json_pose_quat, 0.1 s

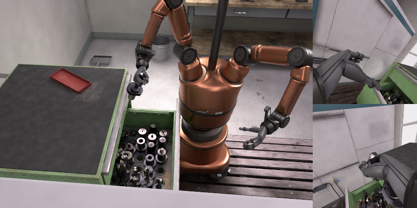R 365 -353 675, 68 59 -44, 69 -71 11, 0, tips 29 54 86, 17 34 55, 5 35 57, -8 31 49. L 528 103 544, 3 -98 -18, -99 -1 -10, 81, tips 13 10 103, 18 -89 104, 3 -89 105, -11 -90 102. Camera 1302 -229 1488, -71 -6 -70, -8 100 0
{"right": {"position": [0.365, -0.353, 0.675], "rotation": [0.154, -0.774, -0.346, -0.507], "gripper": 0.000, "thumb": [0.029, 0.054, 0.086], "index": [0.017, 0.034, 0.055], "middle": [0.005, 0.035, 0.057], "ring": [-0.008, 0.031, 0.049]}, "left": {"position": [0.528, 0.103, 0.544], "rotation": [0.419, 0.524, -0.563, 0.482], "gripper": 0.081, "thumb": [0.013, 0.010, 0.103], "index": [0.018, -0.089, 0.104], "middle": [0.003, -0.089, 0.105], "ring": [-0.011, -0.090, 0.102]}}

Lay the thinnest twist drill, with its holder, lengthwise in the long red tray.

{"right": {"position": [0.345, -0.400, 0.683], "rotation": [0.105, -0.804, -0.364, -0.458], "thumb": [0.029, 0.055, 0.085], "index": [0.018, 0.040, 0.048], "middle": [0.004, 0.039, 0.047], "ring": [-0.008, 0.039, 0.046]}, "left": {"rotation": [0.418, 0.524, -0.564, 0.482]}}
